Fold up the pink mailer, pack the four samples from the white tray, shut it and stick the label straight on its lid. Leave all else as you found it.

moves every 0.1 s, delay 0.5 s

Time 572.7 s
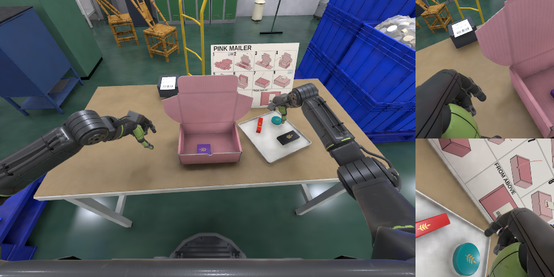C551 R587634392525597505480500598047t515504625i515589625m506544574r490540566l479539560e597592293 L452613343534594503507500400037t515489624i515417625m506456575r490460566l478461559e380580266 E500552

hold
hold
Rt500504500i500495500
Rt500510500i500489500
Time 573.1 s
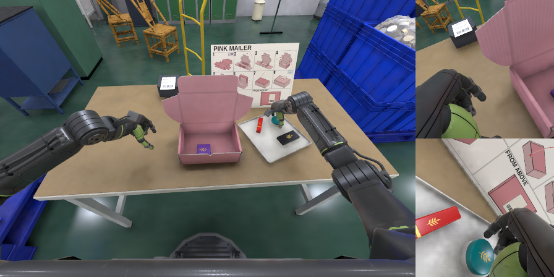C551 R587641392526597504482501598043t515506625i515585626m506544574r490540566l478539559e596593293 L452613343534594503507500400037t515489624i515417625m506456575r490460566l478461559e380580266 E500552

Rt500510500i500489500
Rt500509500i500495500
Rt500502500i500496500
Rt500499499i500496499m500500499
Rt501506499i501489498m500500497r500501498l500500498
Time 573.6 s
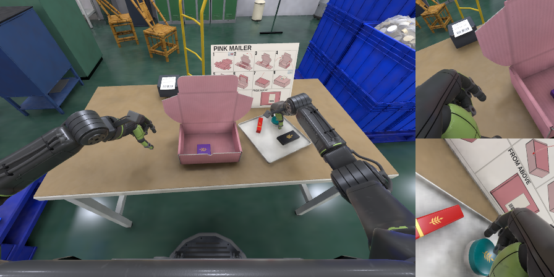C551 R587642392526597504482500598044t515506625i515587626m506544575r490540566l479539559e595594293 L452613343534594503507500400037t515489624i515417625m506456575r490460566l478461559e380580266 E500552

Rt501514498i502484497r500500497
Rt501517498m500500497r500500497l500500497
Rt501519497i501484497m500500497r500500497
Rm500500497r500500497l501501498
